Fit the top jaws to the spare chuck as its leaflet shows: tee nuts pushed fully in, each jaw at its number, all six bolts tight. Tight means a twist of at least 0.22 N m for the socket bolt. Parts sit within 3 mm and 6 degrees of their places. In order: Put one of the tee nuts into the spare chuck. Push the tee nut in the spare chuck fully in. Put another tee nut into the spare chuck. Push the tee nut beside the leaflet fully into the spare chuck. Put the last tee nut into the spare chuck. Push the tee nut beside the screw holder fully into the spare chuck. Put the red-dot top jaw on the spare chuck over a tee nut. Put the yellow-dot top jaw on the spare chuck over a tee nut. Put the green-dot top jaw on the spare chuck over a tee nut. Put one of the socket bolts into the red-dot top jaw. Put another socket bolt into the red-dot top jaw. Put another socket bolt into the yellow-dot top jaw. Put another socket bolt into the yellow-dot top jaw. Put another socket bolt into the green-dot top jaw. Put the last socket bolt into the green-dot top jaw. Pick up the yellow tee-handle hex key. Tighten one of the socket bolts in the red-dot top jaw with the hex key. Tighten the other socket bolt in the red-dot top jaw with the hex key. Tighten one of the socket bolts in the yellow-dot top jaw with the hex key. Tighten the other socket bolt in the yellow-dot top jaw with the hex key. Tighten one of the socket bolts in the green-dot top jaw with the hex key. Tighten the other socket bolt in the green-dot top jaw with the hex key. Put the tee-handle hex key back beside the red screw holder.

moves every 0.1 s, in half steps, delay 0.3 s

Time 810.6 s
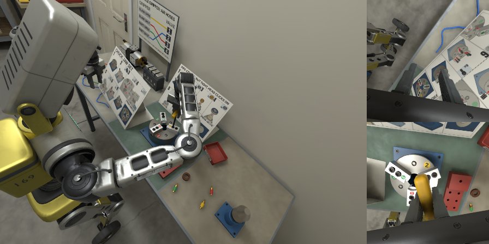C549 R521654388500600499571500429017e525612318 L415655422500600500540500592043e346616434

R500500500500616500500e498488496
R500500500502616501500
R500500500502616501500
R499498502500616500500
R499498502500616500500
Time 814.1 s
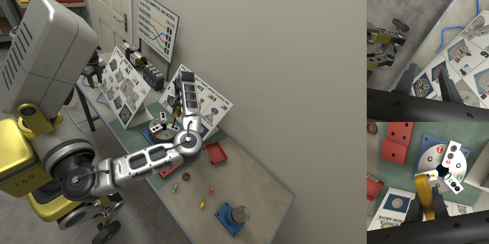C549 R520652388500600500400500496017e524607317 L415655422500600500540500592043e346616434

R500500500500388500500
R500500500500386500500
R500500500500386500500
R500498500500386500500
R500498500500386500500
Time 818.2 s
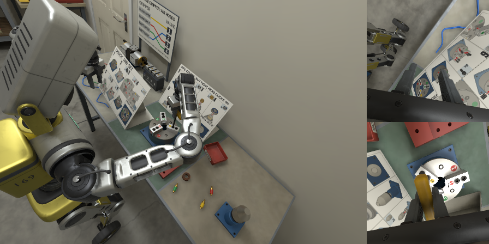C549 R521654388500600500407500464017e525609317 L415655422500600500540500592043e346616434

R500500500500604500500
R500500500501606498500
R500500500501606498500
R500500500500606500500
R500498500500604500500
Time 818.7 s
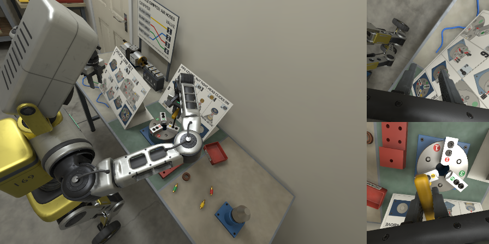C549 R520654388500600500427500568017e524606316 L415655422500600500540500592043e346616434

R500498500500604500500
R500498500500602500500e494484500
R500498500500586500500
R500498500500566500500
R500498500500558500500
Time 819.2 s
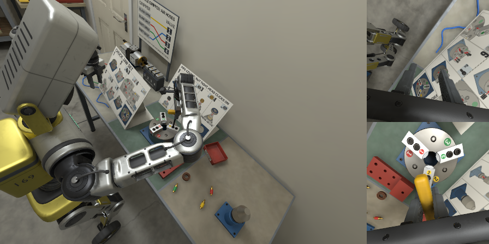C549 R520655388500600500515500599017e524604316 L415655422500600500540500592043e346616434

R500498500500556500500
R500498500500542500500
R500498500500528500500
R500498500498524499500
R500498500498522499500
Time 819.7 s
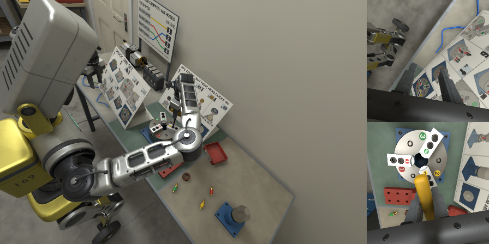C549 R520655388500600500557500582017e523602316 L415655422500600500540500592043e346616434

R500498500500520500500
R500498500500522500500
R500498500500522500500
R500498500500522500500
R500500500500496500500
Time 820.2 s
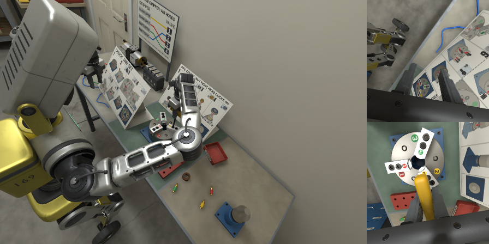C549 R521655388500600500570500572017e523602316 L415655422500600500540500592043e346616434

hold
R500500500500496500500
hold
hold
R500488500500496500500
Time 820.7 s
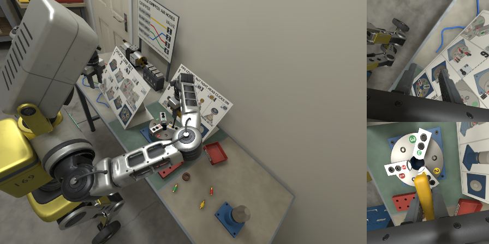C549 R521655388500600500571500570017e523602316 L415655422500600500540500592043e346616434

R498478499500492500500
R496474502500482500500
R493474502500468500500
R486472504500440500500
R479470506500414500500
R477466509500400500500
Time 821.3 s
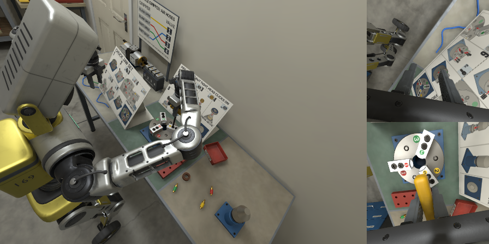C549 R520649389500600500560500580017e522600317 L415655422500600500540500592043e346616434

R474464509500392500500
R474464509500388500500
R475464508500388500500
R475468508500388500500
R477472509500388500500
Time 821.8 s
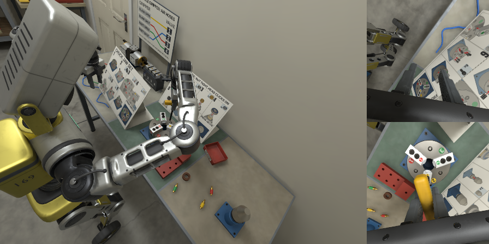C549 R513640391500600500469500595017e520599320 L415655422500600500540500592043e346616434

R480480512500388500500
R484488513500386500500e487488512
R487496512500386500500e488486508
R488498514500388500500e491498511
R491504513500388500500e494508516
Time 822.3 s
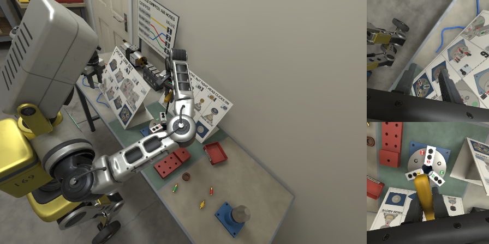C549 R507634394500600500402500518017e517597325 L415655422500600500540500592043e346616434

R491508513500388500500
R494510513500388500500
R496512515500388500500
R496516515500388500500
R496518515500386500500
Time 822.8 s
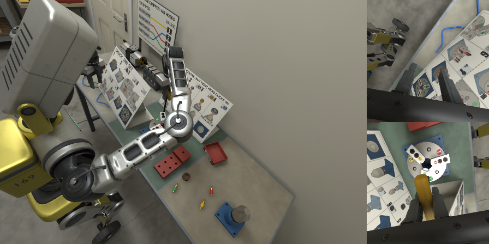C549 R505635398500600500447500415017e515599329 L415655422500600500540500592043e346616434

R497518516500386500500
R496518515500388500500
R496518515500388500500
R499520517500388500500
R501528524500398500500
